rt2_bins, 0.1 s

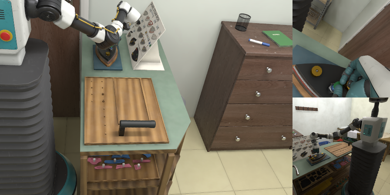R 421 -467 89, 0 0 -100, 15 99 0, 0, tips 24 36 105, 19 56 107, 6 44 75, -10 40 66, -22 40 59. Base. Camera -1185 -353 979, 77 -18 -61, -13 -98 13

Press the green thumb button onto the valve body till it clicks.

0 128 128 127 128 128 128 255 128 128 128 128 128 128 128 128 128 128 128 128 128 128 128 128 128 128
